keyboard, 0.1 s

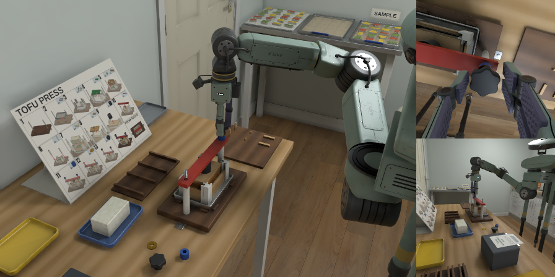R 49 621 1044, 0 100 0, 22 0 98, 47. Base. Camera 802, 1 54 84, 100 -1 0

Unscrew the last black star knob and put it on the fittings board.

> e12
